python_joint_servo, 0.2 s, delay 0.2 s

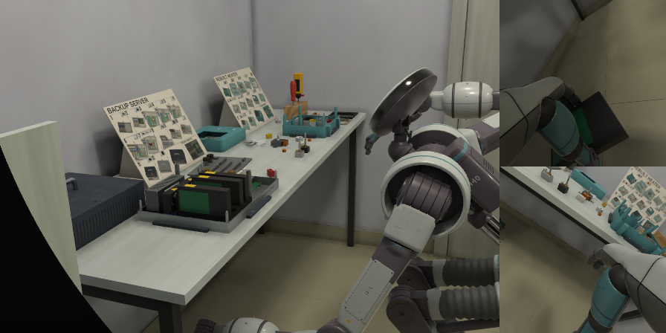R joints 118 147 -61 143 113 -50 0, 373 -515 735, 0 -1 -100, 100 0 0, 119, tips 21 -28 143, 30 144 145, 6 145 145. L joints 69 17 -10 64 -128 65 112, 853 243 99, 3 2 -100, -51 86 0, 96, tips 22 2 154, 29 -114 155, 6 -115 154. Torso joints 18. Base. Camera 69 1598 1325, 39 -87 -29, -92 -40 -4
right.servo_j([2.057, 2.564, -1.072, 2.496, 1.979, -0.872, -0.005])
right.gripper.move(0.119)
right.move_thumb(0.021, -0.028, 0.143)
right.move_index(0.030, 0.144, 0.145)
right.move_middle(0.006, 0.145, 0.145)
left.servo_j([1.205, 0.292, -0.166, 1.113, -2.228, 1.132, 1.947])
left.gripper.move(0.096)
left.move_thumb(0.022, 0.002, 0.154)
left.move_index(0.029, -0.114, 0.155)
left.move_middle(0.006, -0.115, 0.154)
torso.move(0.018)
base.move(0.000, 0.000, 0.000)

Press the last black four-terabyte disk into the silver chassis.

right.servo_j([2.058, 2.565, -1.073, 2.497, 1.979, -0.872, -0.007])
right.move_thumb(0.022, -0.028, 0.143)
right.move_middle(0.006, 0.144, 0.146)
left.servo_j([1.132, 0.314, -0.135, 1.218, -2.229, 1.163, 1.966])
left.gripper.move(0.081)
left.move_thumb(0.023, -0.033, 0.155)
left.move_index(0.029, -0.089, 0.155)
left.move_middle(0.006, -0.101, 0.153)
